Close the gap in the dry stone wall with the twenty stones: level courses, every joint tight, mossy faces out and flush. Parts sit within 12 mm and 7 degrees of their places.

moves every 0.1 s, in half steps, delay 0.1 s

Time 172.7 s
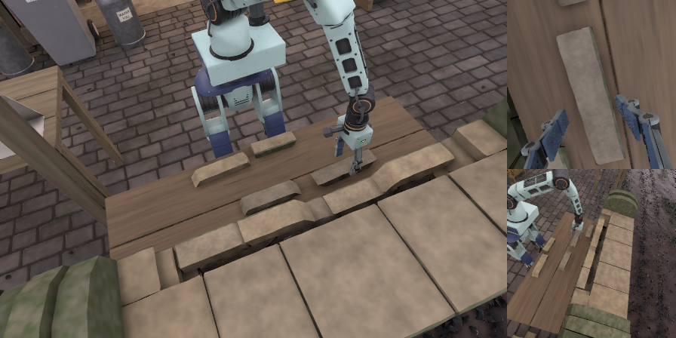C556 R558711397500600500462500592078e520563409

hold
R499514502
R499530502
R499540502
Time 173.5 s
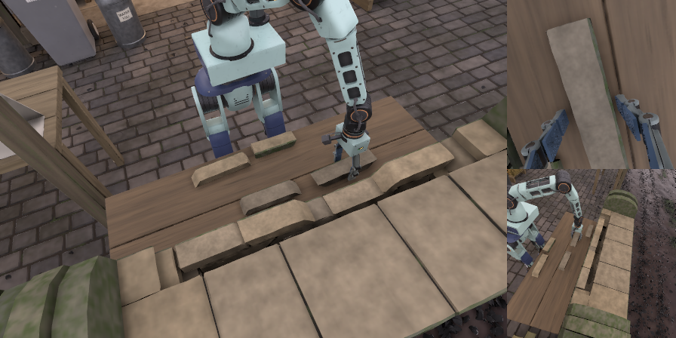C556 R558720398500600500462500592077e524570408

hold
hold
R500500500500500500467
hold
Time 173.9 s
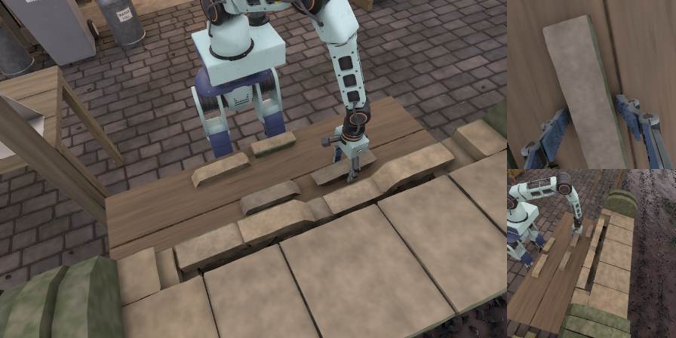C556 R558722398500600500462500592078e525572408

hold
hold
hold
hold
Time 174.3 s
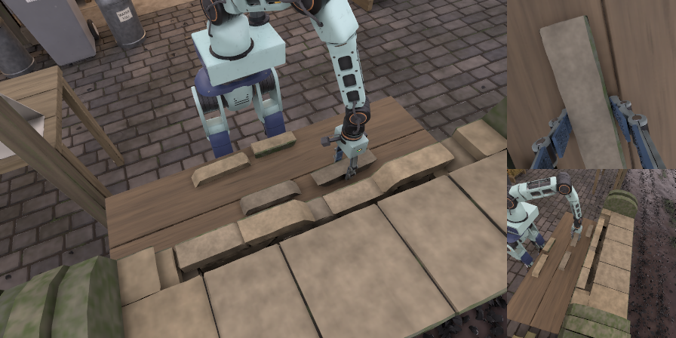C556 R558722398500600501461499592059e524572408

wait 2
R502476494
R502450494
R502420497
R495400496
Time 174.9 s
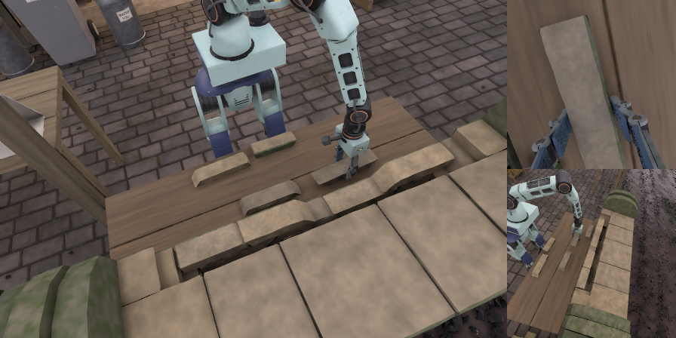C556 R558718397500600500462500592059e523568408

R488394483
R477402471
R467408461500502500500
R462408452
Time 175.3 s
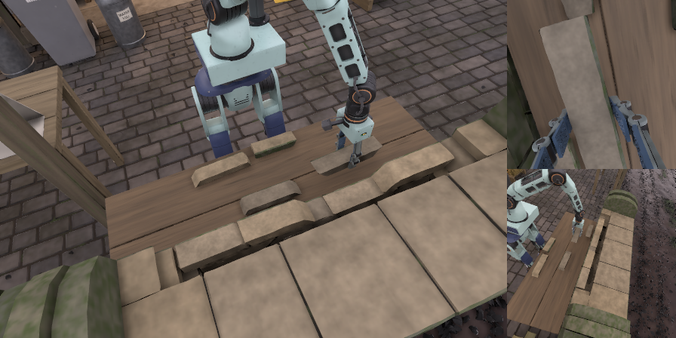C556 R555699395500600500462500592059e512554410

R461410446500502500500
R464412443499502502500
R467412438
R469414440500502500500
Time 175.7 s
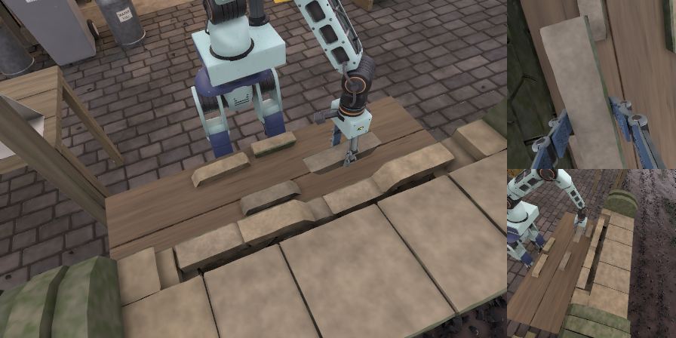C556 R548680383500600500463500593059e497544411

R471416434498504499500
R471418431
R474422430
R478424429
